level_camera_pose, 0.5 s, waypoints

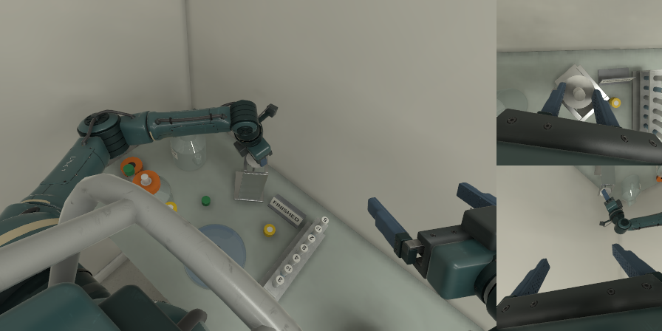R 261 297 158, -2 52 85, -97 20 -14, 110. L 107 654 466, 29 94 19, 56 -1 -83, 46. Base. Camera 846, 10 83 55, 99 -12 0
R565574290498552585403520486110 L527664366529594519556499417046 B500500500

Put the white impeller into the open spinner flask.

L527663367529594519557499418000
